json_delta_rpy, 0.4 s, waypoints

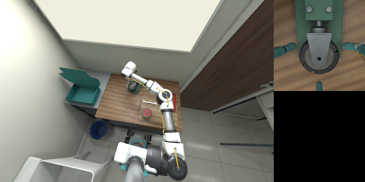R 628 192 101, 0 0 -100, -78 -62 0, 113, tips 0 -63 200, 55 31 200, -55 31 200. Camera 107 14 969, 47 11 -87, 23 -97 0

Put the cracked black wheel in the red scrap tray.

{"arm": {"position": {"x": 0.2, "y": 0.3, "z": -26.4}, "thumb": {"thumb_x": 0.0, "thumb_y": -0.6, "thumb_z": 0.0}, "index": {"index_x": 0.4, "index_y": 0.1, "index_z": 0.0}, "middle": {"middle_x": -0.3, "middle_y": 0.2, "middle_z": 0.0}}}
